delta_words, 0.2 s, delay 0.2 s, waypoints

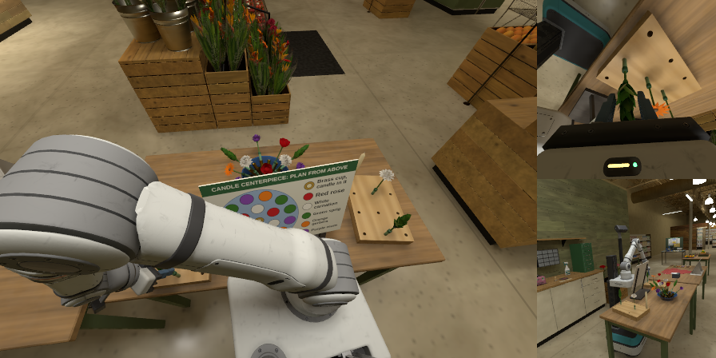R -316 661 152, 25 91 34, -81 0 58, 38. Base. Head -14 54. Camera 830, 0 81 59, 100 0 0

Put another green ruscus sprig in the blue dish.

R right 1 up 40 away 1 tipaway 0 close 3
